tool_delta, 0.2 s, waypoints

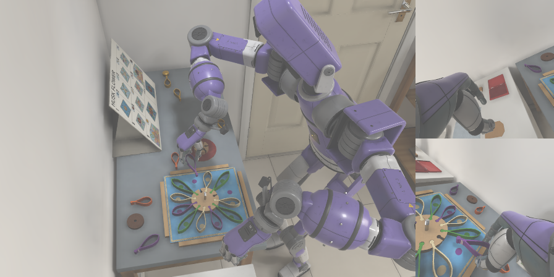R -67 1023 839, 3 100 -7, -92 0 -39, 15, tips 15 26 124, 15 67 125, 7 45 63, -11 43 56. L 69 885 422, 0 100 -1, 90 0 43, 20, tips 15 -22 124, 15 -71 125, 7 -43 74, -10 -40 66. Base. Camera 1106, 0 74 68, 100 1 0

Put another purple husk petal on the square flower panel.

R535505513500496498485t501508498i501493498m500500500r500500500 L500500500500500500499t500500500i500500500m500500500r500500500 B500500500
